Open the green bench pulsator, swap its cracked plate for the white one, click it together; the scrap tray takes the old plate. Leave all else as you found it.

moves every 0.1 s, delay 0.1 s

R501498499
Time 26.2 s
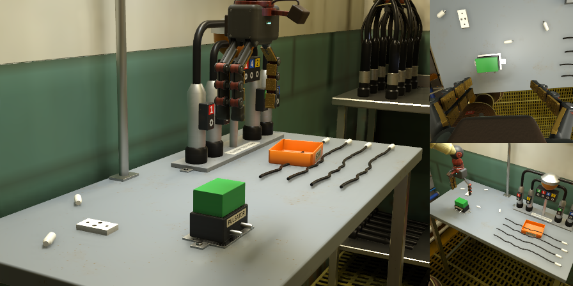C512 R514541505500600500552500586132e565419430

B502496500
B506486500
R500499500 B513473500
B519461500
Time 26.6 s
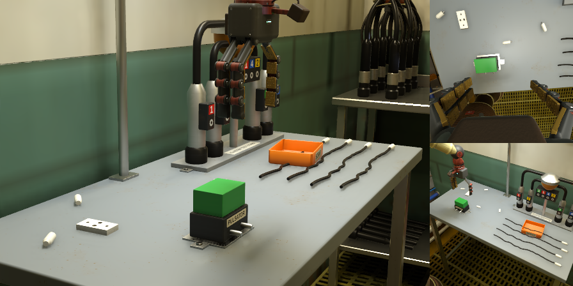C512 R514540508500600501552499586132e565419432

B523452500
B525446500
B526445500
B525448500
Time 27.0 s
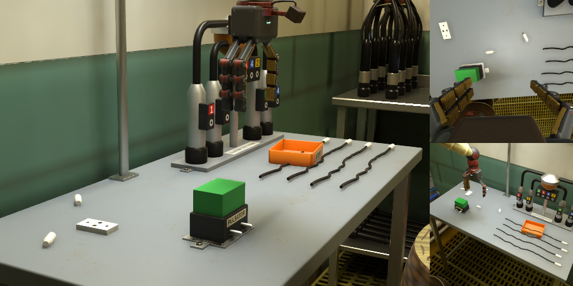C512 R517541532500600500552500586132e567420454

B522455500
B517465500
B510478500
B504491500
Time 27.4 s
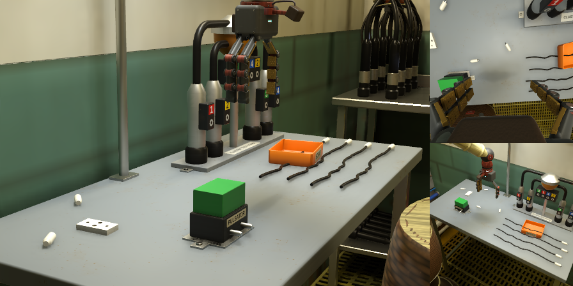C512 R519541552500600499552500586132e569419474

hold
hold
hold
hold
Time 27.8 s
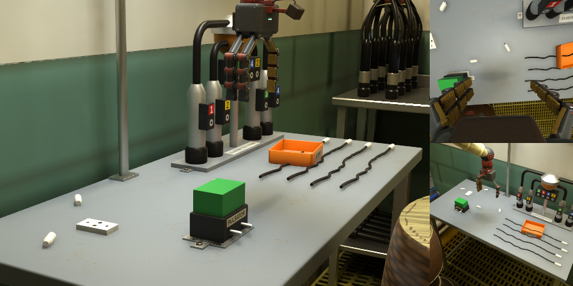C512 R519540551500600500552500586132e570419476

R498502493500500500470
R494503479
R490506463500499500500
R486509454
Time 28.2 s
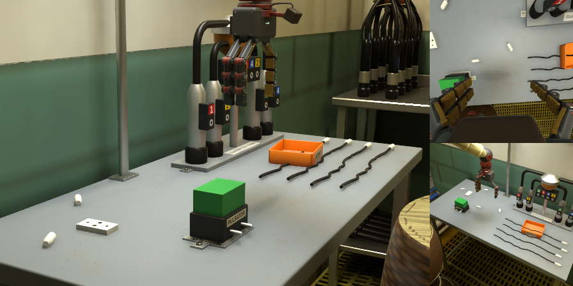C512 R517543547500600500552500586132e569419475

R484511449500499500500
R484513448
R484514447499499501500
R484514447499498501500
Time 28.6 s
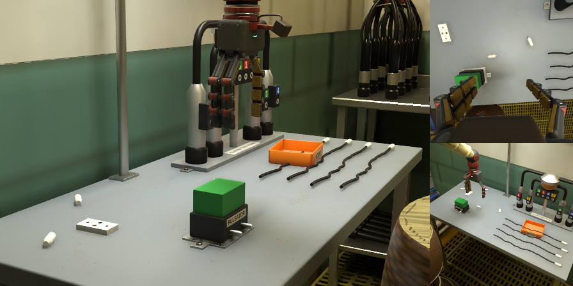C512 R510548526501600501551499586114e568416466

R484513447
R485513449
R487512457499499501500
R491512468
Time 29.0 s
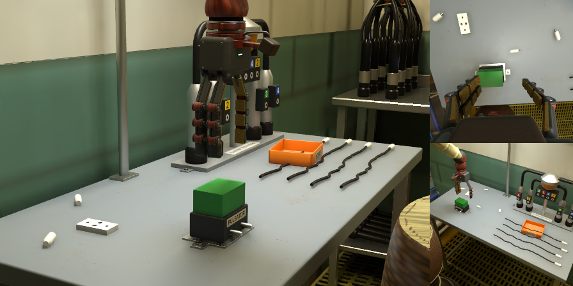C512 R503554504500600501549499587102e566416458

R496512484
R500511495
R501506501
R501501501499500500500
